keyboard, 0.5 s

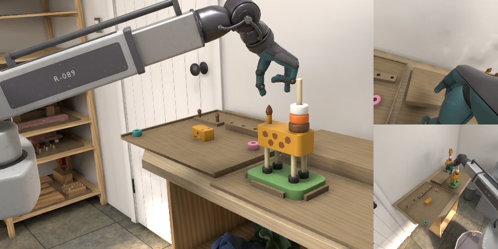R 206 227 1065, -7 97 23, 96 0 28, 28, tips 15 15 122, 15 80 123, 6 36 86, -9 32 78, -18 33 69. Base. Camera 447, -2 27 96, 100 6 0

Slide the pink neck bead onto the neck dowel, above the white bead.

> a20 f84 w94 k2 q1 l1 x1 little 1 0 2
